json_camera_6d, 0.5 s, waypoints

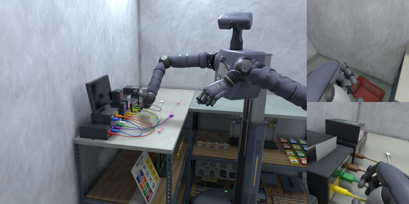R -95 54 1915, -44 72 54, 23 -49 84, 11, tips 17 29 107, 18 65 107, 7 44 69, -10 41 63, -21 38 58. L 223 7 1191, -28 71 65, 83 -16 53, 15, tips 17 -26 106, 17 -69 108, 6 -43 74, -10 -40 66, -21 -40 59. Base. Camera 636, 0 -96 -29
{"right": {"position": [-0.095, 0.054, 1.915], "rotation": [-0.868, -0.494, -0.044, 0.234, -0.487, 0.841], "gripper": 0.011, "thumb": [0.017, 0.029, 0.107], "index": [0.018, 0.065, 0.107], "middle": [0.007, 0.044, 0.069], "ring": [-0.010, 0.041, 0.063], "little": [-0.021, 0.038, 0.058]}, "left": {"position": [0.223, 0.007, 1.191], "rotation": [-0.486, -0.685, 0.543, 0.829, -0.164, 0.534], "gripper": 0.015, "thumb": [0.017, -0.026, 0.106], "index": [0.017, -0.069, 0.108], "middle": [0.006, -0.043, 0.074], "ring": [-0.010, -0.040, 0.066], "little": [-0.021, -0.040, 0.059]}, "base": [0.000, 0.000, 0.000]}

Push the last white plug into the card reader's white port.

{"right": {"position": [-0.045, -0.020, 1.880], "rotation": [-0.869, -0.494, -0.044, 0.234, -0.487, 0.841], "gripper": 0.014, "thumb": [0.017, 0.026, 0.107], "index": [0.017, 0.068, 0.108], "middle": [0.006, 0.044, 0.074], "ring": [-0.010, 0.040, 0.066], "little": [-0.021, 0.039, 0.059]}, "left": {"position": [0.224, 0.006, 1.191], "rotation": [-0.485, -0.685, 0.543, 0.829, -0.163, 0.535], "gripper": 0.015, "thumb": [0.017, -0.026, 0.106], "index": [0.017, -0.069, 0.108], "middle": [0.006, -0.043, 0.075], "ring": [-0.010, -0.040, 0.066], "little": [-0.021, -0.040, 0.059]}, "base": [0.000, 0.000, 0.000]}
